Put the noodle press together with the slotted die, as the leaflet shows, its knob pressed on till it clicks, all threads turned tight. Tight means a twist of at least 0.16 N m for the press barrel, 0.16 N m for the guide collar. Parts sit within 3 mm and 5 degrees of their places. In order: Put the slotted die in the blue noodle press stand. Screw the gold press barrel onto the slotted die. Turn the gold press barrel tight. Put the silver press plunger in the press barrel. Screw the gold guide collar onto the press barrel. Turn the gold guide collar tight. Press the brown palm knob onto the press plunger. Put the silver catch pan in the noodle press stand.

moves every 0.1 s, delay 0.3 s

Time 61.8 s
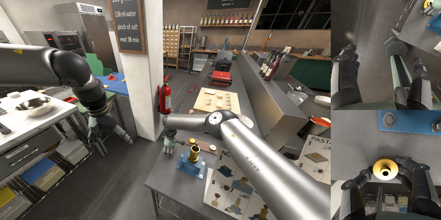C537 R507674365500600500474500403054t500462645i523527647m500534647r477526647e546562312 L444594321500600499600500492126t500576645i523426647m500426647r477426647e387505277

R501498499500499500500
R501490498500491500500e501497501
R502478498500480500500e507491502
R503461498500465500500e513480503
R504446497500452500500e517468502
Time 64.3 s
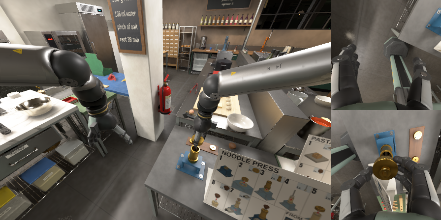C537 R540612340500600500548500587052t500463645i523525646m500533647r477524646e588504289 L444594321500600499600500492126t500576645i523426647m500426647r477426647e387505277

R501512499
R501510499
R501511499
R500515498
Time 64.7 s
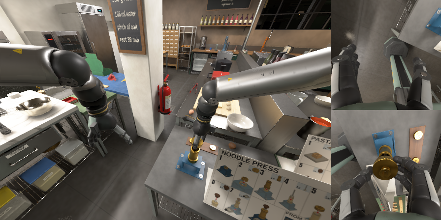C537 R541618340501600501549499587052t500463645i523525646m500533647r477524646e587507291 L444594321500600499600500492126t500576645i523426647m500426647r477426647e387505277

R500515498
R501511499
R501507499
R500503499
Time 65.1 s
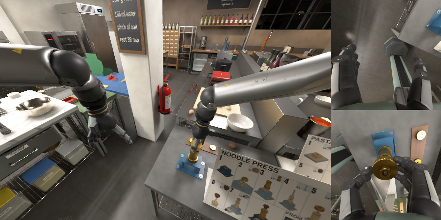C537 R541624340501600501549499587052t500463645i523525646m500533647r477524646e587510294 L444594321500600499600500492126t500576645i523426647m500426647r477426647e386505277

hold
hold
hold
R501499499
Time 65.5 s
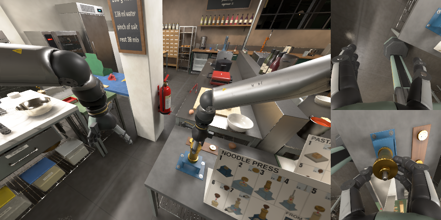C537 R541627340501600501549499587052t500463645i523525646m500533647r477524646e587512295 L444594321500600499600500492126t500576645i523426647m500426647r477426647e386505277

R501500499500500501500
hold
R500500498
R500501498
R500502499
